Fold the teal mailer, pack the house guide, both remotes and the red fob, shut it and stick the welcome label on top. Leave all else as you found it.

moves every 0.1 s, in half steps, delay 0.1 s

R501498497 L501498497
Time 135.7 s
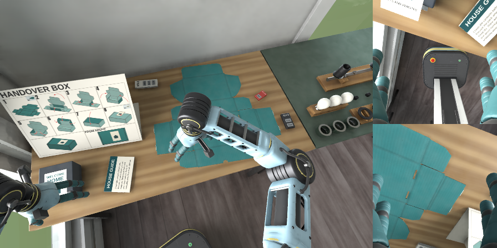C565 R506657307500600500417500444112t519434631i519566631m481566631r481434631e571633281 L413656262500600500583500556112t519566631i519434631m481434631r481566631e391622191

R501494497 L501496497
R501486497e497488502 L501486497e501486502
R501470497e497474502 L501472497e501474502
R501454497e497460502 L501454497e501460502
R501442497e494452501 L501442497e502450503
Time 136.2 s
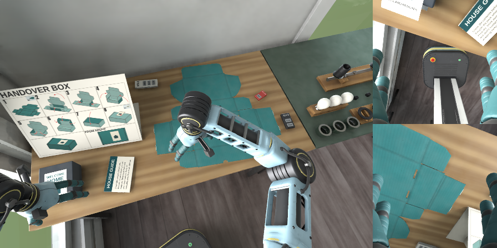C565 R506656307500600500417500444112t519434631i519566631m481566631r481434631e571631281 L413654262500600500583500556112t519566631i519434631m481434631r481566631e391620192

R501440497e494446501 L501438497e502444503
R498438497e494444501 L498438497e501442502
R498438497e497442502 L498438497e501440502
R498444497e497446502 L498446497e501446502
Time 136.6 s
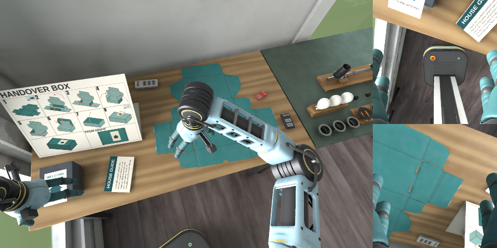C565 R506646307500600500417500444112t519434631i519566631m481566631r481434631e571623281 L413644262500600500583500556112t519566631i519434631m481434631r481566631e391611192

R501450497e498450501 L501450497e501450502
R501452497e498452501 L501454497e501452502
R501452497e497454499 L501452497e501454502
R501446497e496448500 L501446497e501448502
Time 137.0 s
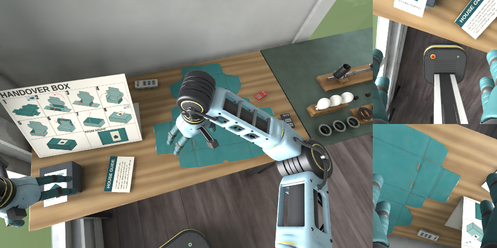C565 R506638307500600500417500444112t519434631i519566631m481566631r481434631e571615281 L413636262500600500583500556112t519566631i519434631m481434631r481566631e391603192

R501442497e496444500 L501442497e501444502
R501438497e497440502 L501438497e501440502
R501444497e497446502 L500444496e501444502
R501448497e497450502 L500448496e501450502
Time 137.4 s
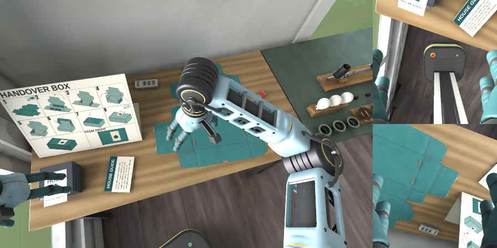C565 R506629307500600500417500444112t519434631i519566631m481566631r481434631e571606281 L413627262500600500583500556112t519566631i519434631m481434631r481566631e391594192

R501452497e496454500 L498452497e501454502
R501456497e499452498 L501456497e500454500
R500466496e501458497 L501466497e500460500
R500480496
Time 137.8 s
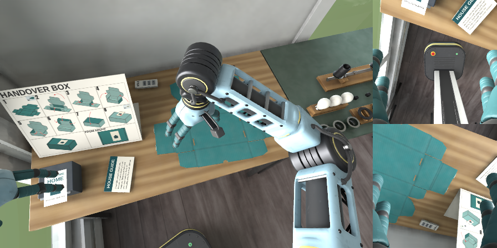C565 R506621308500600500417500444112t519434631i519566631m481566631r481434631e571598281 L413619262500600500583500556112t519566631i519434631m481434631r481566631e391586192

hold
hold
hold
B500499499
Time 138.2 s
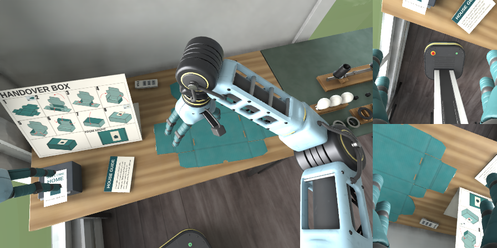C565 R506619307500600500417500444112t519434631i519566631m481566631r481434631e571595281 L413617262500600500583500556112t519566631i519434631m481434631r481566631e391583191

B502493493
B504483484
B506471472
B508460462
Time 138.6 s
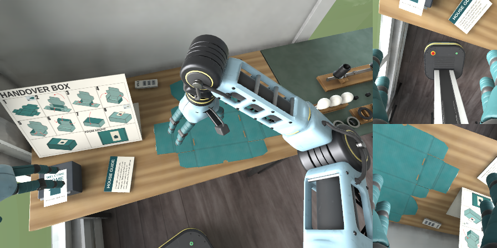C565 R510618308501600500416501446112t519434631i519566631m481566631r481434631e575595282 L416617265500600500584500554112t519566631i519434631m481434631r481566631e393583196

B509451453
B510445448
B510441444
B511440443
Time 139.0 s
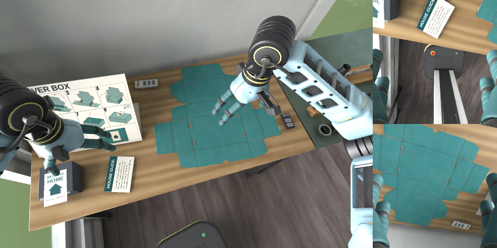C565 R543619322500600500410500457112t519434631i519566631m481566631r481434631e603595285 L444617290500600500590500543112t519566631i519434631m481434631r481566631e412583224

B510442444
B510446448
B509452454
B508460463
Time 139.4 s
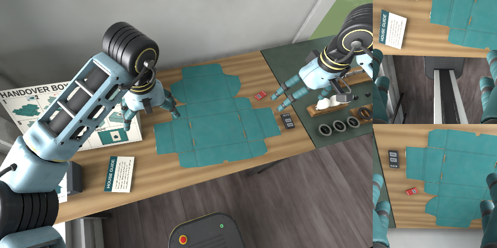C565 R585619330500600500404500472112t519434631i519566631m481566631r481434631e639595285 L483617315499600500596501528112t519566631i519434631m481434631r481566631e440583255

B505471473
B503483484
hold
hold
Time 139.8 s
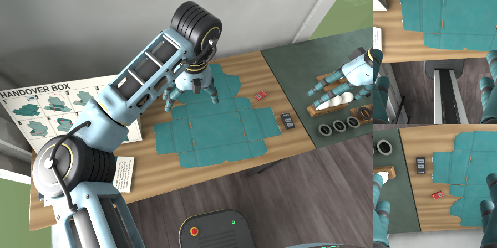C565 R609619332499600500402499480112t519434631i519566631m481566631r481434631e657595282 L505617326499600500598501520112t519566631i519434631m481434631r481566631e456583269

hold
hold
hold
hold
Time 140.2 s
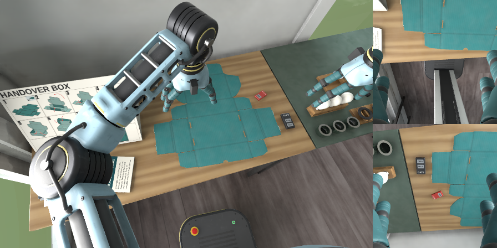C565 R607618332500600500402500480112t519434631i519566631m481566631r481434631e657595282 L503617325500600500598500520112t519566631i519434631m481434631r481566631e457583270

hold
hold
hold
hold
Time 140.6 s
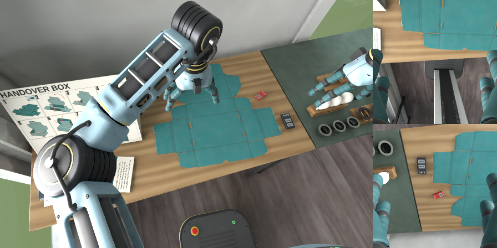C565 R608619332500600500402500480112t519434631i519566631m481566631r481434631e657595282 L505617326500600500598500520112t519566631i519434631m481434631r481566631e457583270

hold
hold
hold
L502502496501498497500
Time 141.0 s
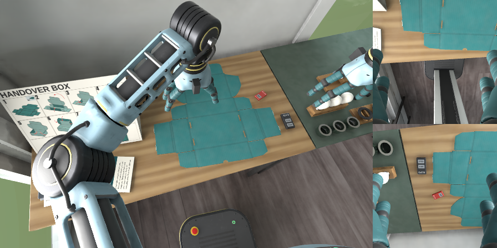C565 R608619332500600500402500480112t519434631i519566631m481566631r481434631e657595282 L504617326500600500598500520112t519566631i519434631m481434631r481566631e457583270

L512510493499492491500
L524520490498484482500e495512496
L540528485495474473500e490516492
L554536481491462463500e485520488
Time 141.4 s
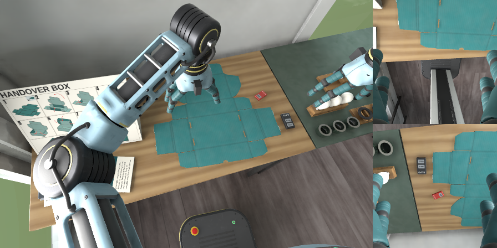C565 R608619332500600500402500480112t519434631i519566631m481566631r481434631e657595282 L506618325504600500597497523112t519566631i519434631m481434631r481566631e456584269

L570540473485450453500e480526482
L582540466477438444500e477534479
L594536459465426435500e474538473
L603526453451414427500e470542467
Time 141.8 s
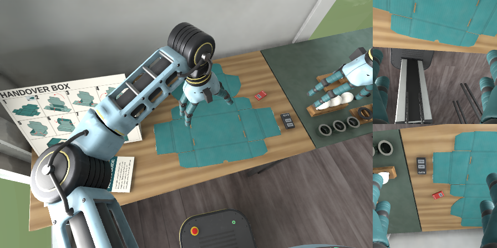C565 R608619332500600500402500480112t519434631i519566631m481566631r481434631e657595282 L517624322526596497586478546112t519566631i519434631m481434631r481566631e453588267

L607512449433402421500e466544460
L608496450413392415500e465546454
L603478458392384409500e464548449
L593456476379382403500e468548447
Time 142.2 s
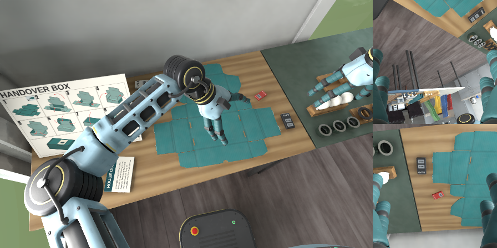C565 R608619332500600500402500480112t519434631i519566631m481566631r481434631e657595282 L533628316560580493548471583112t519566631i519434631m481434631r481566631e448594261

L579436503379390398500e472542451
L561420535397400397500e484538463
L541416564419406402500e495532477
L516428584436404415500e503530486
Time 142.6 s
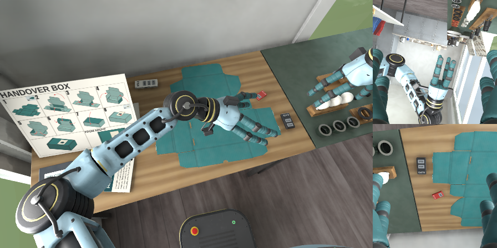C565 R608619332500600500402500480112t519434631i519566631m481566631r481434631e657595282 L551618314595530510480531593112t519566631i519434631m481434631r481566631e444600254

L489458593442400428500e506526491
L461496590438396442500e507526493
L436544575431396456500e509524495
L418590550421396471500e509526495
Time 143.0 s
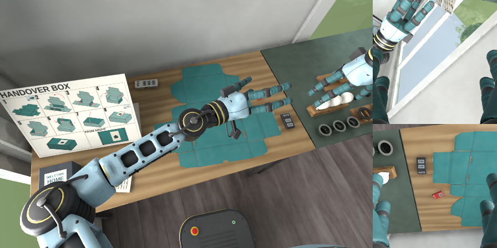C565 R608619332500600500402500480112t519434631i519566631m481566631r481434631e657594282 L551608329584501554461571558112t519566631i519434631m481434631r481566631e444603253

L406632515413400488500e511526495
L398658476409404504500
L390674439405412525500
L378676415403428552500e513514506
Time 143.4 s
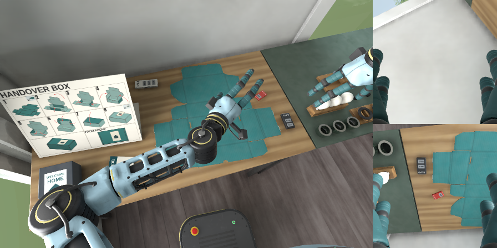C565 R608619332500600500402500480112t519434631i519566631m481566631r481434631e657595282 L537625336545525585455589497112t519566631i519434631m481434631r481566631e445607251

L374654413403460578500e516510511
L383618428407496585500e517504516
L407578447413526577500e517500520
L430548458421542558500e517498520
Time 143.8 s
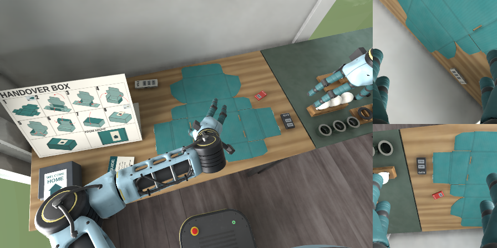C565 R608619332500600500402500480112t519434631i519566631m481566631r481434631e657595282 L517652324504573568438555444112t519566631i519434631m481434631r481566631e446609252

L451526462426550540500e517498520
L464512464434554526500e515498517
L476504465440554513500e514498515
L485498467448552506500e511498514
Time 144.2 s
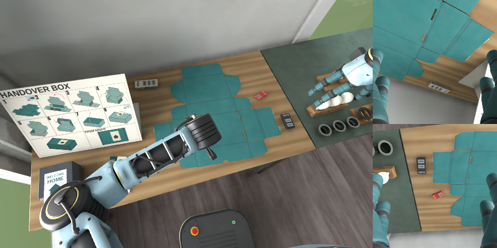C565 R608619332500600500402500480112t519434631i519566631m481566631r481434631e657595282 L507659317493594533415512449112t519566631i519434631m481434631r481566631e448609254

L490494469455546499500e510498513
L493490474465540496500e508498509
L496490479472532493500
L500490484480522494500
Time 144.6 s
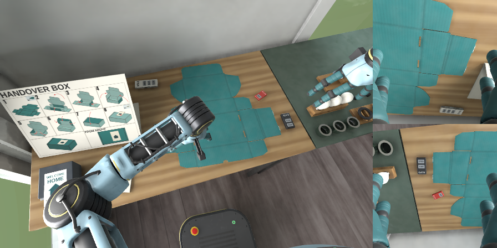C565 R608619332500600500402500480112t519434631i519566631m481566631r481434631e657595282 L505658311497600509404500472112t519566631i519434631m481434631r481566631e450608255

L500494488488514496500
hold
hold
hold
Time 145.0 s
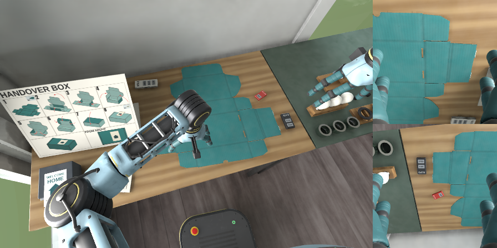C565 R608619332500600500402500480112t519434631i519566631m481566631r481434631e657594282 L505657309500600500402500482112t519566631i519434631m481434631r481566631e450608256

hold
hold
hold
L498498497
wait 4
R491504496498496504500
R472512493496488512500
R446522489491476524500e490512506
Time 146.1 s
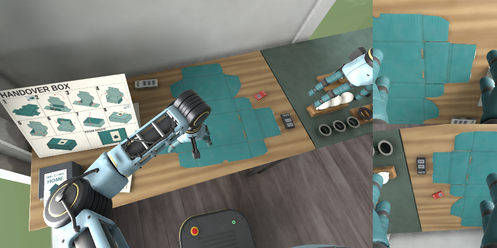C565 R608619332500600500402500480112t519434631i519566631m481566631r481434631e657595282 L505657309500600500402500482112t519566631i519434631m481434631r481566631e450608256

R416532481486462539500e486516508
R384538472482450555500e484522508
R355536462479444574500e477530509
R328528453478442594500e473534510
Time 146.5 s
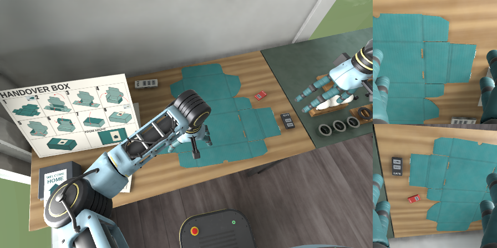C565 R596623330483598491409481464112t519434631i519566631m481566631r481434631e655597283 L505657309500600500402500482112t519566631i519434631m481434631r481566631e450608256

R309512448479448611500e470540509
R300490454481460626500e466546506
R301466470485480636500e463552504
R312452500487506639500e458558500
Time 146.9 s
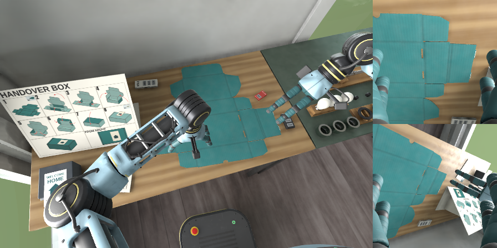C565 R566626322441574468447435446112t519434631i519566631m481566631r481434631e651603285 L505657309500600500402500482112t519566631i519434631m481434631r481566631e450608256

R331454542485538633500e453562496
R355478582478568614500e448566492
R380524611463590586500e443568488
R402590619445604552500e440570483
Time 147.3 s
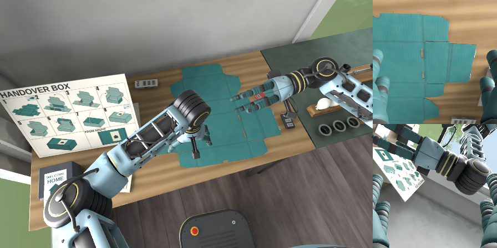C565 R537618325405513473501411455112t519434631i519566631m481566631r481434631e643612285 L505657309500600500402500482112t519566631i519434631m481434631r481566631e450608256

R423654611429606515500e439566481
R454672601421602485500e455544488
R497650586421588464500
R534620559425570447500e505492504
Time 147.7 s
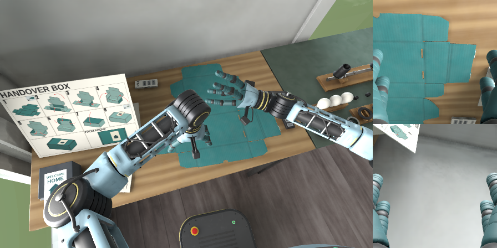C565 R523631343402490520506402479112t519434631i519566631m481566631r481434631e634621284 L505657309500600500402500482112t519566631i519434631m481434631r481566631e450608256

R552602527437548428500e513480511
R552592496455524411500e504474518
R549582472471498398500e490474525
R548566456479478393500e479472531
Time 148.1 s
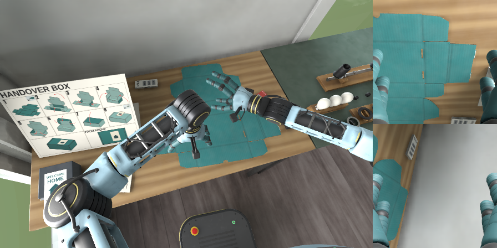C565 R529653354422536551471407522112t519434631i519566631m481566631r481434631e635619285 L505657309500600500402500482112t519566631i519434631m481434631r481566631e450608256

R553548444481464397500e475472532
R561530435480456402500e473472533
R566514427478450410500e474472530 L501498497
R569500425476448419500e475474527
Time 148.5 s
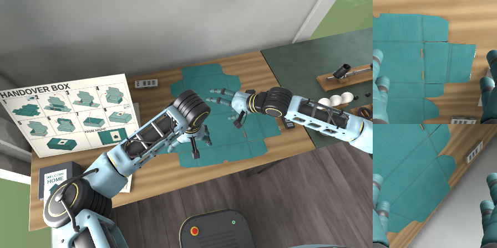C565 R536663348445574539428435524112t519434631i519566631m481566631r481434631e632615289 L505657309500600500402500482112t519566631i519434631m481434631r481566631e450608256

R568490428475448429500e475474525
R564482432474452439500e478478521
R558476441476456449500e478480518
R550474451478462457500e481484514
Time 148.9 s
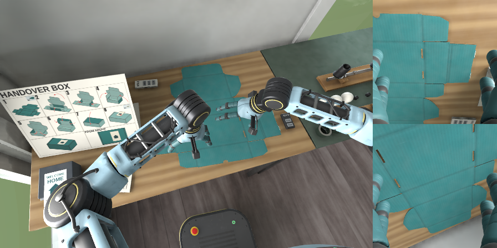C565 R549664335478596515403477502112t519434631i519566631m481566631r481434631e630611292 L505657309500600500402500482112t519566631i519434631m481434631r481566631e450608256

R540476462482470467500e482486513
R530482472487478475500e485490509
R519488481491486485500
hold
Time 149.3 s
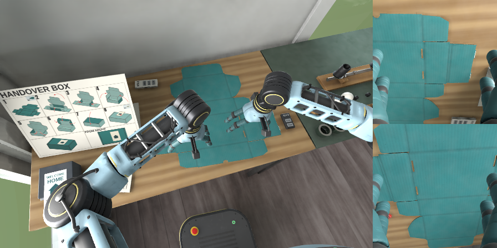C565 R556661328496600502401497485112t519434631i519566631m481566631r481434631e628609294 L505657309500600500402500482112t519566631i519434631m481434631r481566631e450608256

R504496495
hold
hold
hold
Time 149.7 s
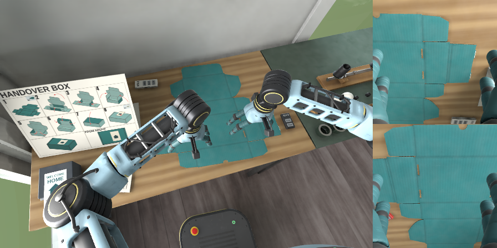C565 R558660326500600500402500482112t519434631i519566631m481566631r481434631e627609294 L505657309500600500402500482112t519566631i519434631m481434631r481566631e450608256

hold
R501498497
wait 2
R494530501 L505506490504504500500
R487566506 L509512480509506499500
R478604511502500499500 L514520470515510498500
R475626513 L517524463518512496500
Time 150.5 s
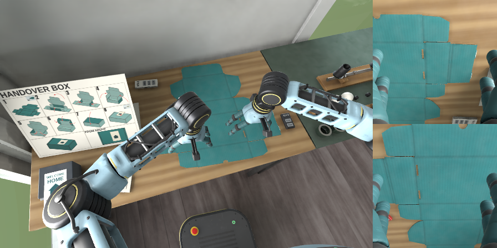C565 R557664327500600499402500482112t519434631i519566631m481566631r481434631e626610294 L505658308500600502401501484112t519566631i519434631m481434631r481566631e449608255

R475636513 L521530457522516494500
R478636511 L525532452525518494500
R486628508 L525534449526518493500
R493616504 L527536448526518493500
